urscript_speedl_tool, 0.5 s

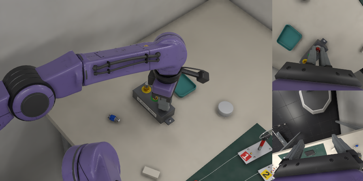R -44 823 318, 0 100 0, -55 0 84, 94. L 115 969 704, 5 100 2, -35 4 -94, 15. Camera 1021, 3 79 61, 100 -4 0

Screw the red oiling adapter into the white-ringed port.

speedl(in_tool([0.000, 0.000, 0.000, 0.00, 0.00, 0.00]), a=5) # right
rq_move(0) # right
speedl(in_tool([0.001, 0.001, 0.000, -0.01, -0.01, 1.01]), a=5) # left
rq_move(228) # left
